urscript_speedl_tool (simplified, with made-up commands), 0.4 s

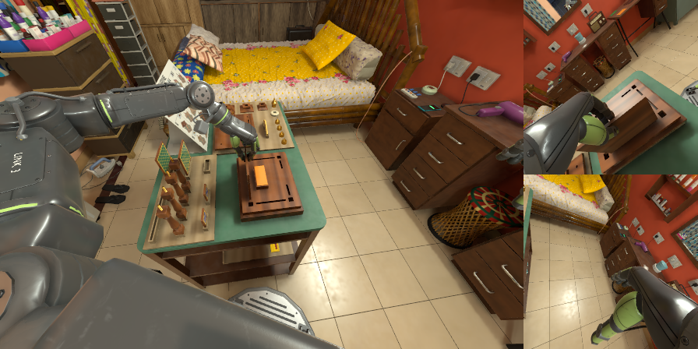R 424 236 192, 0 100 0, 55 0 84, 96, tips 15 -12 123, 21 106 124, 4 106 125, -13 107 122, -28 104 102. L -53 419 424, 1 100 -5, -100 0 -3, 1, tips 16 -40 125, 21 -57 125, 3 -55 123, -10 -40 67, -21 -39 60. Base. Head 18 50. Camera 1354, 0 77 64, 100 0 0

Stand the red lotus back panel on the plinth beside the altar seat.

right: speedl(in_tool([0.000, 0.000, 0.000, 0.00, 0.00, 0.00]), a=5)
right: rq_move(0)
right: set_thumb([0.000, 0.000, 0.000])
right: set_index([0.000, 0.000, 0.000])
right: set_middle([0.000, 0.000, 0.000])
right: set_ring([0.000, 0.000, 0.000])
right: set_little([0.000, 0.000, 0.000])
left: speedl(in_tool([0.001, 0.001, -0.007, 0.00, 0.00, 0.00]), a=5)
left: rq_move(225)
left: set_thumb([-0.002, 0.051, 0.012])
left: set_index([-0.001, -0.030, 0.006])
left: set_middle([-0.004, -0.029, 0.007])
left: set_ring([0.000, 0.000, 0.000])
left: set_little([0.000, 0.000, 0.000])
set_base([0.000, 0.000, 0.000])
set_head([0.00, 0.00])
